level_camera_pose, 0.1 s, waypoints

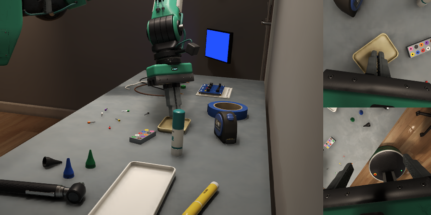R -265 29 701, 0 100 0, -86 0 -51, 110. L 46 280 910, 17 94 -30, -86 0 -51, 3. Camera 1121, 1 28 96, 100 -4 0
R434507425500600500414500449110 L512570477517594470414500449003

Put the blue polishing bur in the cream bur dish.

L511574478517594470414500449000
